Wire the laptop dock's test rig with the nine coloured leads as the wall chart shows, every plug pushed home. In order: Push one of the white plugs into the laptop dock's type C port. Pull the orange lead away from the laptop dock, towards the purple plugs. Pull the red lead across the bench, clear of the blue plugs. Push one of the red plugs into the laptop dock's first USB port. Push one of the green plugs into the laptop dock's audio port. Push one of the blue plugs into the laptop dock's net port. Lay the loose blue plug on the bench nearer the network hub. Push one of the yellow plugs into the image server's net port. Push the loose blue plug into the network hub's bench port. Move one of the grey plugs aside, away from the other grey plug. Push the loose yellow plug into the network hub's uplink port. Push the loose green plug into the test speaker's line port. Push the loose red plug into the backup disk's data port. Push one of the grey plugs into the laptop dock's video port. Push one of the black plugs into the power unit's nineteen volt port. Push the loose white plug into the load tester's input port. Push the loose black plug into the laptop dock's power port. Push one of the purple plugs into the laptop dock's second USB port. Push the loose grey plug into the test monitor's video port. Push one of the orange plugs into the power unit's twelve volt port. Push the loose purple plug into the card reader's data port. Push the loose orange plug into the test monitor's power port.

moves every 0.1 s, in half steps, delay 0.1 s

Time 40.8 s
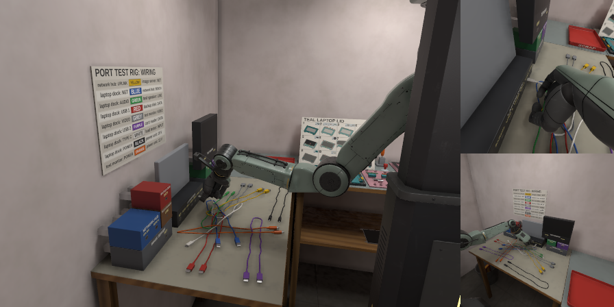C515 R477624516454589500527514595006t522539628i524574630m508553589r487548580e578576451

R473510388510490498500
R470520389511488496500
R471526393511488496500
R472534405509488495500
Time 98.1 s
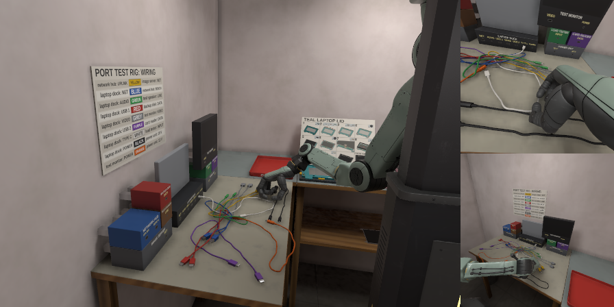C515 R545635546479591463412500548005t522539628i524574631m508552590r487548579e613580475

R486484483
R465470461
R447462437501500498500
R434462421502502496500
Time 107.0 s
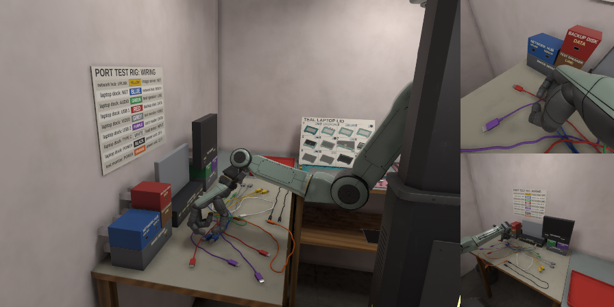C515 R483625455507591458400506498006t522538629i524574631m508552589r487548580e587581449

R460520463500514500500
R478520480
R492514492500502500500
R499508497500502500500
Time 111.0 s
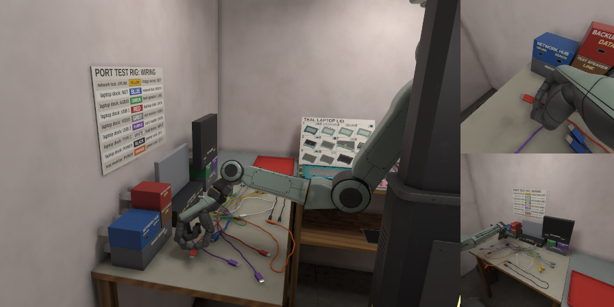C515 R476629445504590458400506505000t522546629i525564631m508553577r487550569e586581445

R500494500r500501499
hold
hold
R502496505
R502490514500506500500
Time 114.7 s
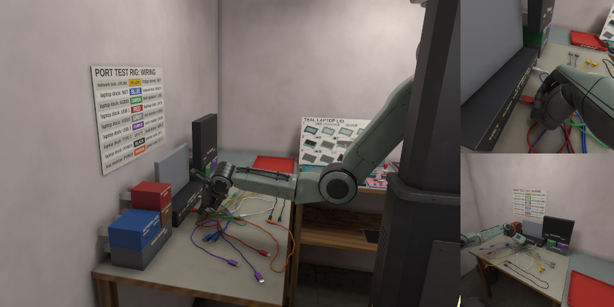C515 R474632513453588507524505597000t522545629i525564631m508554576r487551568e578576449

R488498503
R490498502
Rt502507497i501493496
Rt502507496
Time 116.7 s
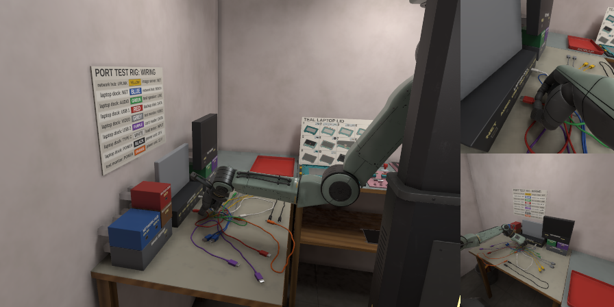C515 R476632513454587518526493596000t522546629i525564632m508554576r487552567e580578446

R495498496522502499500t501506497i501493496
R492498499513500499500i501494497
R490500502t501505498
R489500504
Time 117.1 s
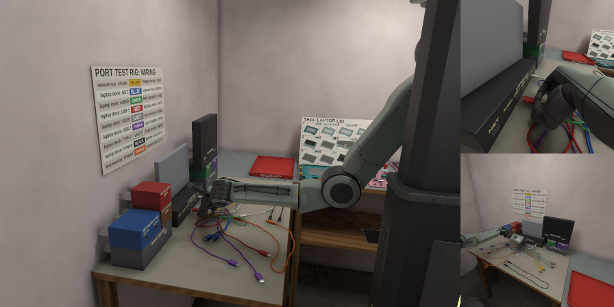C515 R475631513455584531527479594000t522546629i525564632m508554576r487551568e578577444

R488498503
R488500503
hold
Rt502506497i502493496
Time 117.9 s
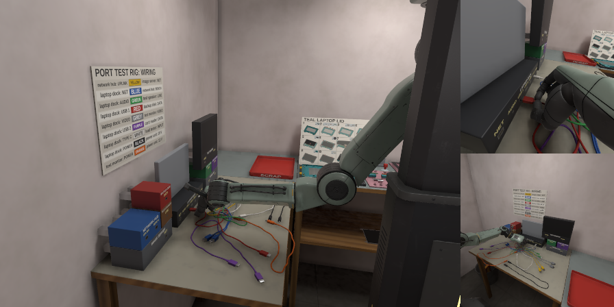C515 R473632514455584531527479594000t522546629i525564632m508554576r487551568e576576445

Rt502513493i502487491m500499501
R496500498503506499500t504520488i504481486
R495500498504510500500t504524485i505477483
R488496497504506500500t504524485i504477482
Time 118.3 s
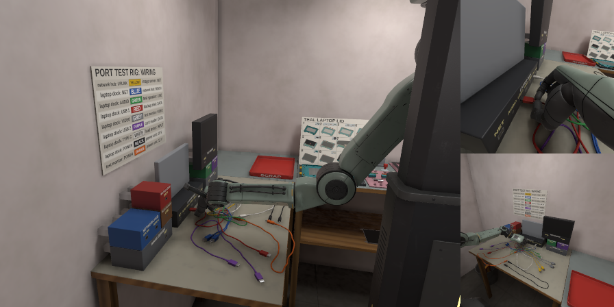C515 R473632514456583534531478593000t521546629i525564632m508553576r487551568e573574445

R484496497m500501499
R480496500
R478496501
R478496501
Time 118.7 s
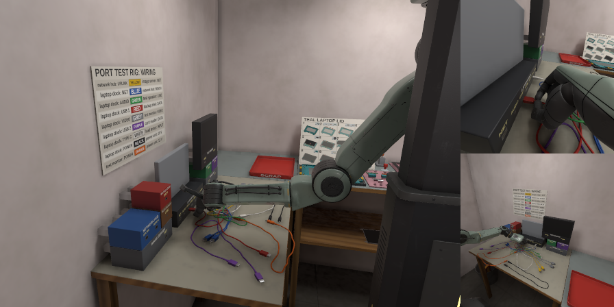C515 R471631514457583536531477592000t521547629i525564632m508554576r487551568e571572445

R484500502
hold
hold
R493498501t505521487i505479484m500499501
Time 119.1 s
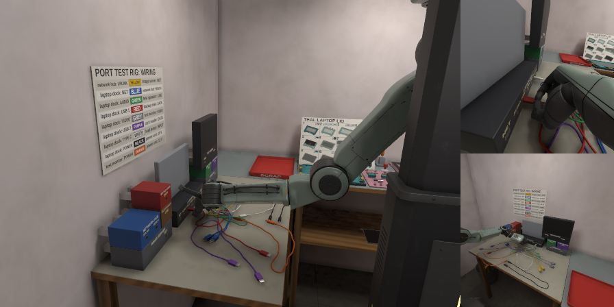C515 R471631514457583536531477592000t521547629i525564632m508554576r487551568e570572445

R500500500500500500500t503510493i502491491m500498504r500498505
R502500501t502496499i500505497m500500507r500499506
Rt501491501i499510499m500499508r500497509
R505494498t501490501i499511500r500499507
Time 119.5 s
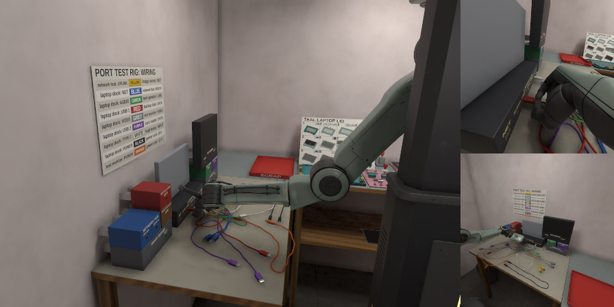C515 R471631514457583536531477592000t522543628i524569630m508553583r487549575e571573445

R510484498498504499500t500494501i499506501m500500503r500499505
R519462506496514500500m500500505
R528438515492524499500
R535426524487534499500
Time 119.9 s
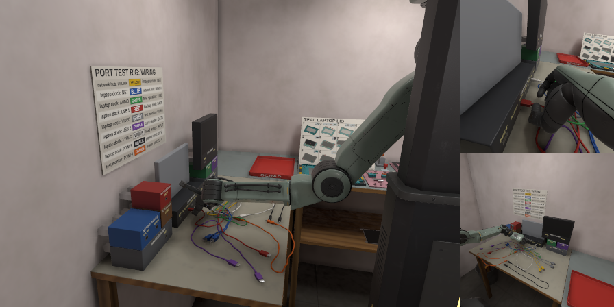C515 R474625514459584537538479590008t522537629i524575631m508552588r487548579e572573445

R536422531485542500500
R536428538484546502500
R535434544484546502500
R536440548483546504500
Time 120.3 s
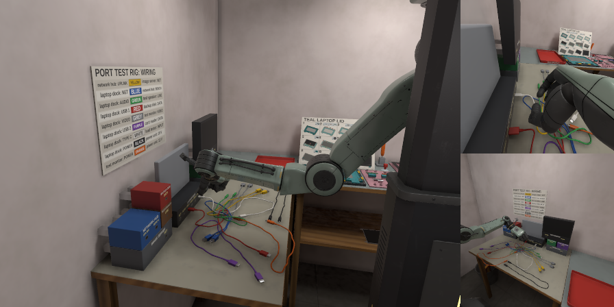C515 R483609522470587538564489576008t522537629i524575631m508552589r487548579e565567451

R536446548484548506500
R530460542488542508500
R523472536490532507500
R517484527494522504500
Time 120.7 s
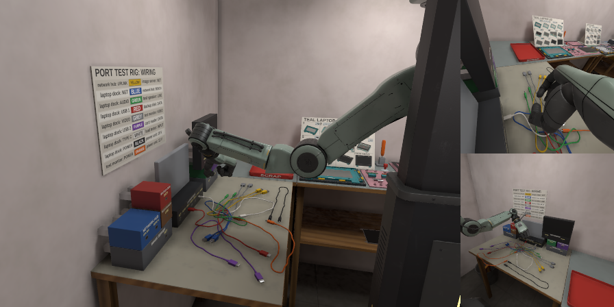C515 R490600531477590537585500552008t522537629i524575631m508552589r487548579e558558460

R509490515497514503500
R504496506
hold
hold
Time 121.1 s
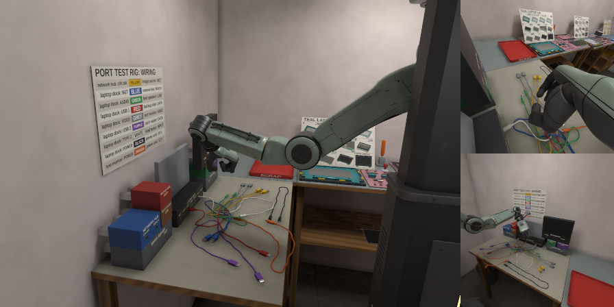C515 R492598534478590537590503544008t522537629i524575631m508552589r487548579e557556462

R500504500
R500514500e500514500
R503528499e500532500
R503542499e502542501
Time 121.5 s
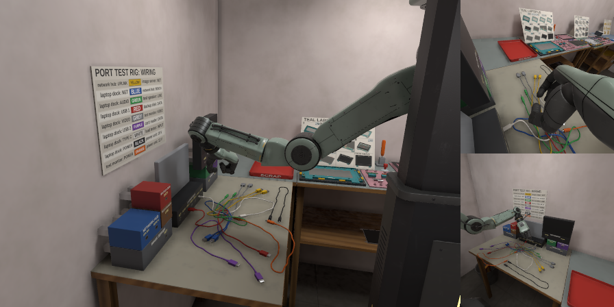C515 R492602534479590537590503544008t522537629i524575631m508552589r487548579e557559462

R500552500e500542500
R500550500e500540500
R500538500e500538500
R500534500e500538500
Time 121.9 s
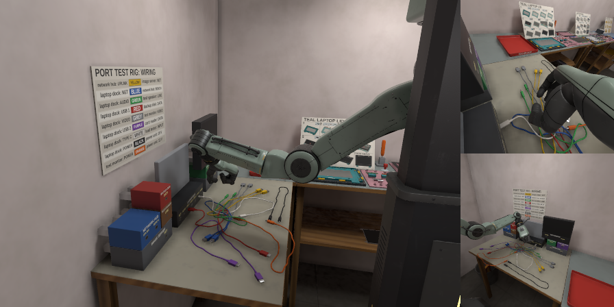C515 R492612534479590537590503545008t522537629i524575631m508552589r487548579e557568462

R500538500e500538500
R500538500e500538500
R500536500e500538500
R500534500e500538500
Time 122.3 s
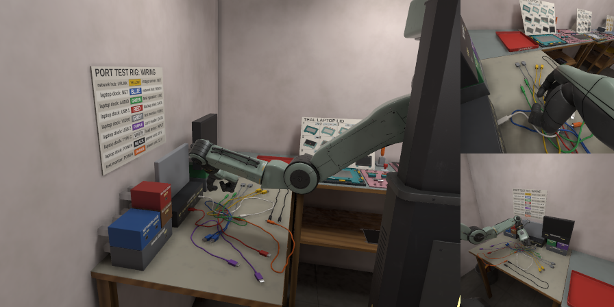C515 R492620534479590537589503545008t522537629i524575631m508552589r487548579e557577462

R500534500e500538500
R500526500e499538502
R500512500e500524500
hold
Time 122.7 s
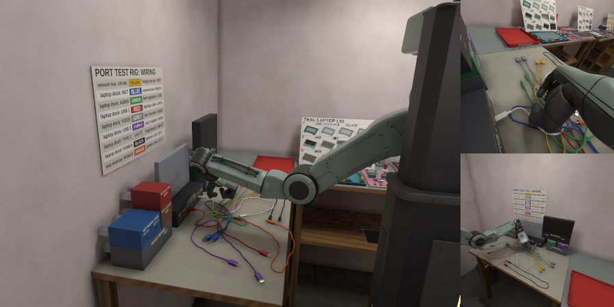C515 R492626534479590537589503545008t522537629i524575631m508552589r487548579e557584462

hold
hold
hold
R504500506499506502500
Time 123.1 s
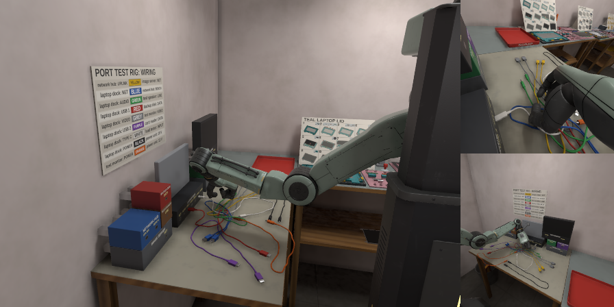C515 R492626534479590537590503544008t522537629i524575631m508552589r487548579e557584462

R509498515498512504500
R517496527497520507500
R521498537493528510500
R521504542495530511500
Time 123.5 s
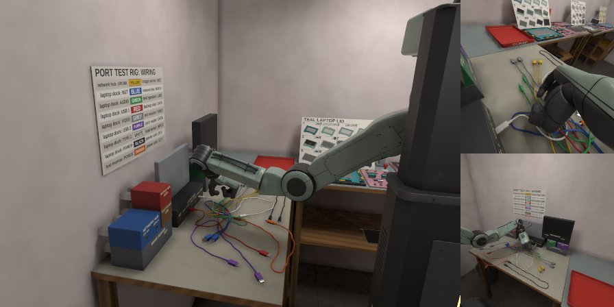C515 R495625541480590538596510528008t522537629i524575631m508552589r487548579e555580467

R519512541496528509500
R513516530497518507500
R507516518500510504500
R505512509
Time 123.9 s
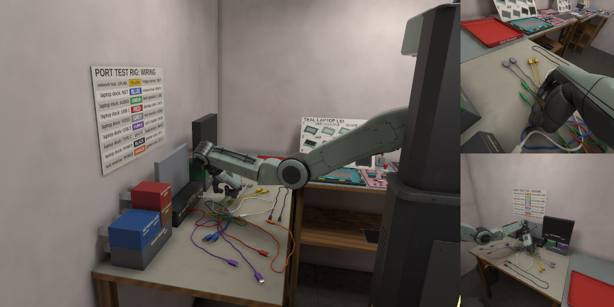C515 R498629547480590540598514516008t522537629i524575631m508552589r487548579e554575473

R500506504499502502500
hold
hold
hold
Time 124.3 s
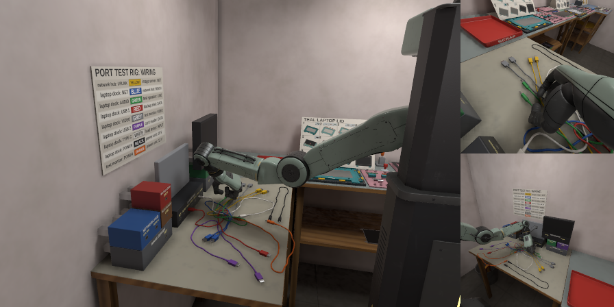C515 R498629547480590540598515515008t522537629i524575631m508552589r487548579e554574473

R499508506
R497514512501500498500
R498520514
R495524515
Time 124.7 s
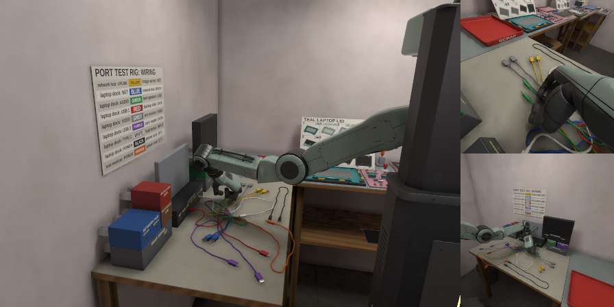C515 R498632549481590540598514515008t522537629i524575631m508552589r487548579e553571475

R495522515
R497516512500502500500
R499512508
R499506506
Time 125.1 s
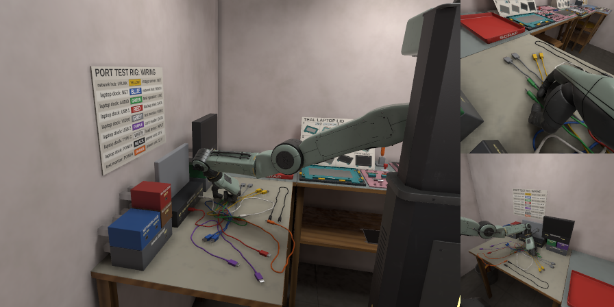C515 R497636552482590540598514513008t522537629i524575630m508552589r487548579e549564478

hold
hold
hold
Rt500505500i500497501
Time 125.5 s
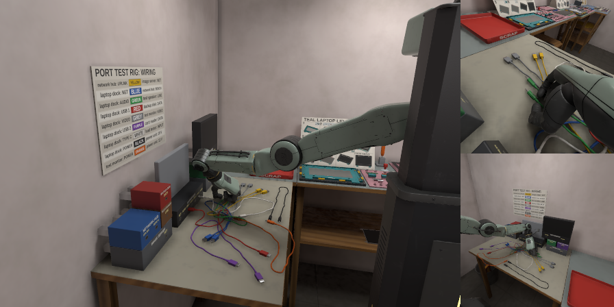C515 R497636552482590540598514513007t522537629i524575630m508552589r487548579e549563478

Rt500506500i501496501
R498506504499498502500i501495500
R498506504t500503500i501494500
Rt500502500i501494500
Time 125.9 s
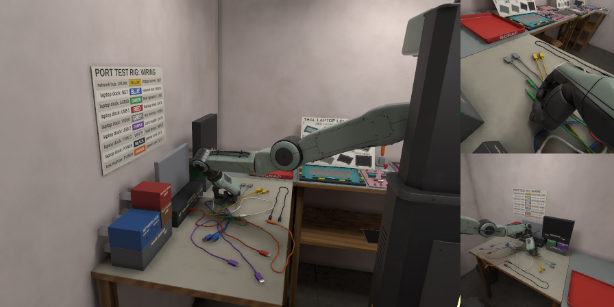C515 R497636552481590540598514514000t522543629i524571631m508552589r487548579e549564478

Rt500503500i501494500
Rt500503500i500500499
Rt500500499
Rt500502498i500495498m500500499r500500499
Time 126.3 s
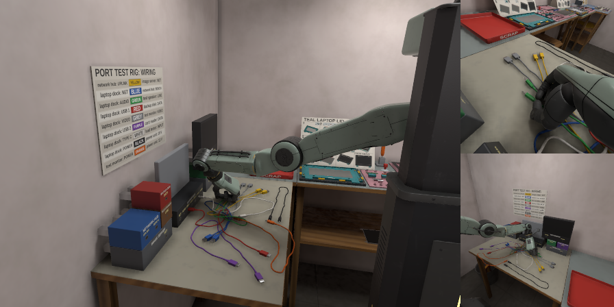C515 R497636553481590540598514514000t522546629i525570630m508552589r487548579e549564478

Rt500505497i501491497m500500496r500500497
Rt501508495i502488495r500500496
Rm500500496r500500496
Rt501507496m500500496r500500497
